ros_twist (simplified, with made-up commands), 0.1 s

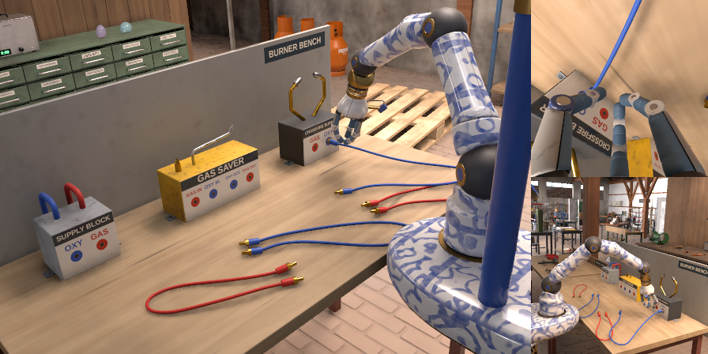R 611 -192 91, 25 5 -97, -38 92 -5, 16, tips 0 -30 147, 7 4 147, -8 4 147. Base. Camera -431 975 743, 70 -57 -44, -65 -75 -6

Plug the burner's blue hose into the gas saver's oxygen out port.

twist: {linear: {x: -0.140, y: 0.148, z: 0.013}, angular: {x: -0.56, y: -0.33, z: 0.65}}
gripper: {position: 0.016}
thumb: {thumb_x: 0.000, thumb_y: 0.000, thumb_z: 0.000}
index: {index_x: 0.000, index_y: 0.000, index_z: 0.000}
middle: {middle_x: 0.000, middle_y: 0.000, middle_z: 0.000}
cmd_vel: {linear: {x: 0.000, y: 0.000}, angular: {z: 0.00}}
